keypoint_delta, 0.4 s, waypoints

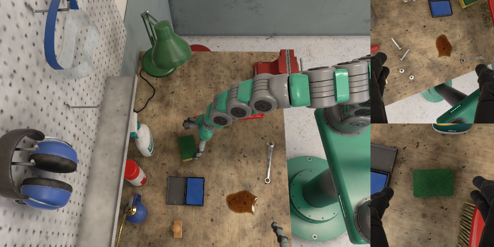R -67 1074 375, -47 88 -10, -20 0 98, 117, tips 0 -68 146, 12 67 146, -12 67 146. L 147 917 -13, -31 85 42, 36 -30 88, 126, tips 0 75 145, 12 -74 147, -12 -74 147. Camera 2079, -8 92 38, 100 8 0

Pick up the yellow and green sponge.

R497510500501500495499501503t500500499i500500500m500500500 L500500500
